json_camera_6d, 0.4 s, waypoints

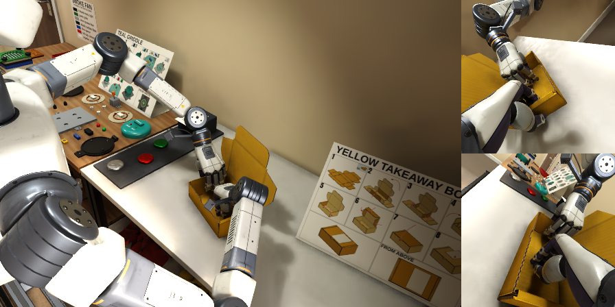R -28 182 1039, -11 74 66, -42 -64 65, 0, tips 13 42 121, 23 50 126, 3 49 125, -12 51 122, -27 53 109. L -80 105 1114, -6 81 58, -52 -52 67, 10, tips 15 -33 124, 20 -58 124, 4 -59 124, -12 -61 121, -27 -59 109. Base. Camera 1575, 6 -81 -59
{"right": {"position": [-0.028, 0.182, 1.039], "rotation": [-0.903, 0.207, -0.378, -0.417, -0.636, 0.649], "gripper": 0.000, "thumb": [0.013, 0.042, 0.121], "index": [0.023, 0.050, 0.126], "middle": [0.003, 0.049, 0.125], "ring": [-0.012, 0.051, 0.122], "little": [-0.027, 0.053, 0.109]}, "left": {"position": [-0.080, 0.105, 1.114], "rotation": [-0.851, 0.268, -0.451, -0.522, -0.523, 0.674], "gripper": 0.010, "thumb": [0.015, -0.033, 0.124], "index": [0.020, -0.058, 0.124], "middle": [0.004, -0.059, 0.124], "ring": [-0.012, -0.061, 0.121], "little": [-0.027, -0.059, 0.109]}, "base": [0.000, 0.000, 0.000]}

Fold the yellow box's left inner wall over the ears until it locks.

{"right": {"position": [-0.024, 0.125, 1.002], "rotation": [-0.935, 0.159, -0.317, -0.340, -0.656, 0.674], "gripper": 0.000, "thumb": [0.014, 0.048, 0.121], "index": [0.022, 0.047, 0.125], "middle": [0.003, 0.050, 0.125], "ring": [-0.012, 0.051, 0.122], "little": [-0.027, 0.053, 0.109]}, "left": {"position": [-0.086, 0.111, 1.111], "rotation": [-0.829, 0.286, -0.480, -0.556, -0.512, 0.655], "gripper": 0.000, "thumb": [0.015, -0.040, 0.122], "index": [0.021, -0.056, 0.124], "middle": [0.004, -0.057, 0.123], "ring": [-0.013, -0.061, 0.121], "little": [-0.027, -0.059, 0.109]}, "base": [0.000, 0.000, 0.000]}
